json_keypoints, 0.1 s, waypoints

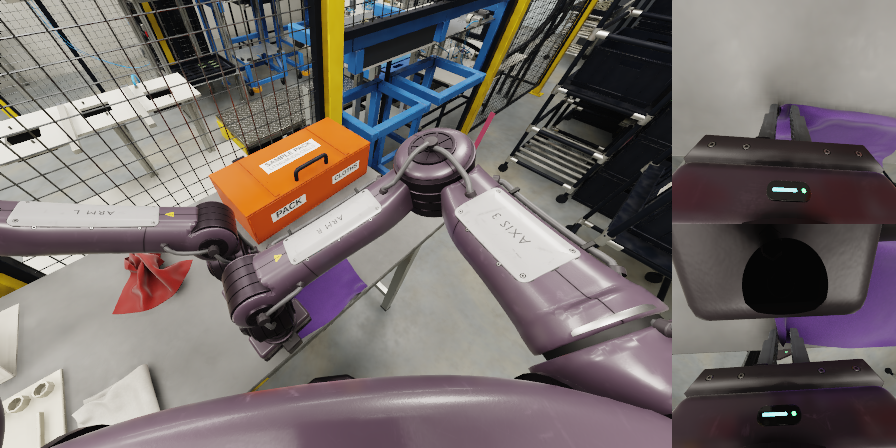R 275 85 15, 5 0 -100, 61 -79 3, 17. L 358 142 15, -5 -8 -100, 58 -81 3, 17. Base. Head -6 53. Camera 130 -6 620, 60 -6 -80, -10 -100 0
{"right": {"points": [269.0, 85.7, 134.4, 263.4, 99.7, 13.9, 286.0, 70.5, 15.1]}, "left": {"points": [364.4, 151.1, 134.4, 368.9, 126.5, 15.5, 347.3, 156.8, 14.3]}, "base": [0.0, 0.0, 0.000], "head": [-0.099, 0.919]}

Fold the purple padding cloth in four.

{"right": {"points": [271.0, 83.4, 133.8, 266.5, 95.7, 13.6, 284.8, 72.0, 14.2]}, "left": {"points": [366.7, 149.4, 134.6, 368.8, 127.9, 15.6, 351.3, 152.5, 14.7]}, "base": [0.0, -0.1, 0.000], "head": [-0.090, 0.918]}
